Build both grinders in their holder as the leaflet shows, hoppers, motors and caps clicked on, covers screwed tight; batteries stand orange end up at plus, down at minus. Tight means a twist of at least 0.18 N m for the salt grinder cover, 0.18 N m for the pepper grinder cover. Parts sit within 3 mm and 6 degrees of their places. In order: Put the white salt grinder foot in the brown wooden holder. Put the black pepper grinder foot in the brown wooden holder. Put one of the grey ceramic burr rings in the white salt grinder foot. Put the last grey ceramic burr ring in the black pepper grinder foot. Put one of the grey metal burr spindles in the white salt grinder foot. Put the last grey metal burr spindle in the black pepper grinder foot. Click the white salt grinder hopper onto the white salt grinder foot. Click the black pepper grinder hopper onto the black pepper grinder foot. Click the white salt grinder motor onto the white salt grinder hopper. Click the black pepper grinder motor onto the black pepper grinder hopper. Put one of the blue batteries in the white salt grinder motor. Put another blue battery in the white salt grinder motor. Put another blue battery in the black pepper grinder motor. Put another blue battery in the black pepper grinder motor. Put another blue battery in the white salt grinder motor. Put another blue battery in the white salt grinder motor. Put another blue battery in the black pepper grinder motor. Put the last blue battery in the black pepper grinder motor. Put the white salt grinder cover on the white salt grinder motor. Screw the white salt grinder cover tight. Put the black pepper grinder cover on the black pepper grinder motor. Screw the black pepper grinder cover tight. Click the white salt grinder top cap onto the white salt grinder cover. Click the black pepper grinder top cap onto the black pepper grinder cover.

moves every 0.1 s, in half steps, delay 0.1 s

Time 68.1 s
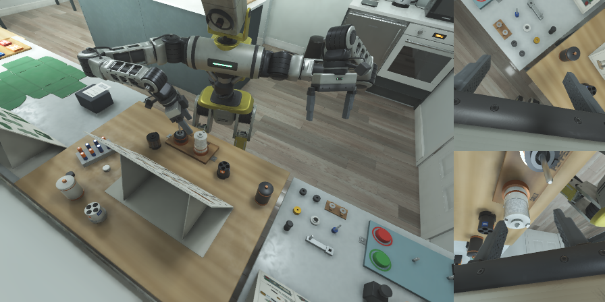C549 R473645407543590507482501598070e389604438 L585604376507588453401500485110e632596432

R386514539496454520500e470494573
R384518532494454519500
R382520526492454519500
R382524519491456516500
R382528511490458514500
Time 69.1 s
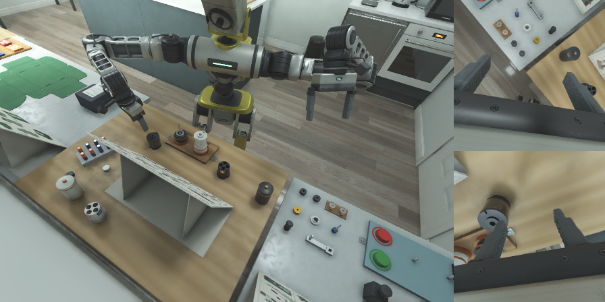C549 R423658417512598513425500567070e379606471 L585604376507588453401500485110e632596432

hold
R529494479500496500500
R560490459500490500500e511500422
R568498453500488500500e518500411
R558508461500490500500e517502430
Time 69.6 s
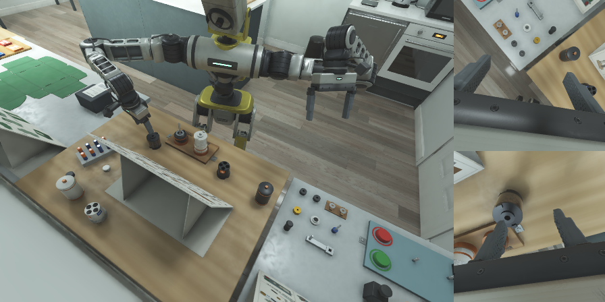C549 R431657411511598514422500563070e380606463 L585604376507588453401500485110e632596432

R533508479498494499500
hold
hold
hold
R500518500500502500500
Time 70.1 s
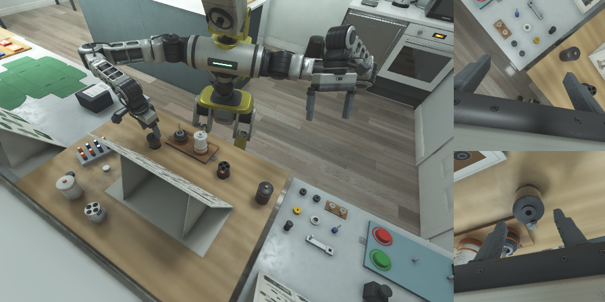C549 R437658407510599513420500560070e382606453 L585604376507588453401500485110e632596432

R500536500
R500544500500502500500
R498544499
R500536500
R500524500
